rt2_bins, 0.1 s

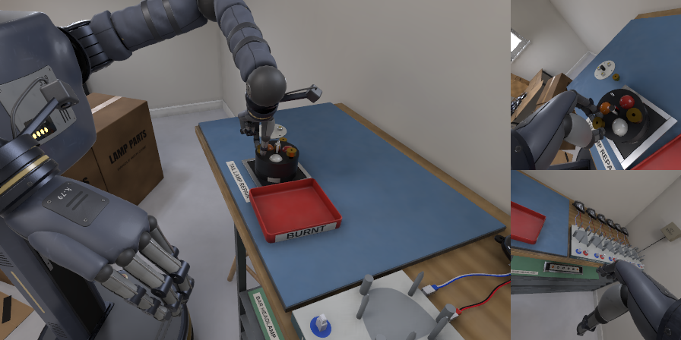R 430 -262 208, 0 0 -100, 100 0 0, 96, tips 15 -12 123, 21 106 124, 4 106 125, -13 107 122, -28 104 102. L 503 196 105, 0 -1 -100, 33 -94 1, 16, tips 15 -30 124, 24 -61 125, 6 -62 125, -10 -43 55, -22 -42 51. Base. Camera 595 -430 497, -14 79 -59, 98 18 1

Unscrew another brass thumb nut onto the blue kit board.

0 128 128 128 128 128 128 0 128 128 128 128 128 128 128 128 128 128 128 128 128 128 128 128 127 128 128 128 125 248 126 134 130 129 124 130 128 126 129 128 128 128 128 128 128 128 128 128
